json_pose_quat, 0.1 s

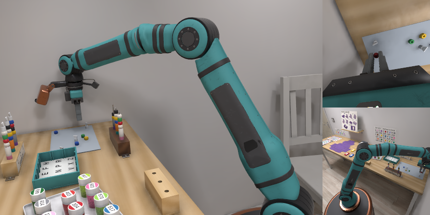R 383 -765 59, 0 0 -100, 32 95 0, 14. Base. Camera 796 363 379, -58 -77 -25, -79 62 -6
{"arm": {"position": [0.383, -0.765, 0.059], "rotation": [0.002, 0.163, 0.987, 0.000], "gripper": 0.014}, "base": [0.000, 0.000, 0.000]}

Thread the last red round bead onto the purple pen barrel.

{"arm": {"position": [0.377, -0.735, 0.104], "gripper": 0.000}}
